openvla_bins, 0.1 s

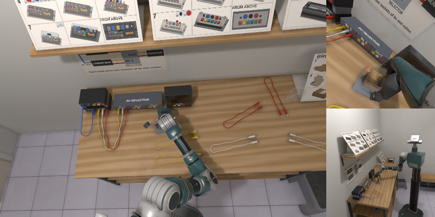R -6 67 1289, 4 45 89, -18 -88 44, 58, tips 15 -3 124, 15 96 125, 7 44 74, -10 41 66, -22 39 60. Base. Camera 1276, -10 -41 -91

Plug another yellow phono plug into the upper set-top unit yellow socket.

128 129 130 128 128 128 155 128 128 128 128 128 128 128 128 128 128 128 128 128 128 128 128 128 128
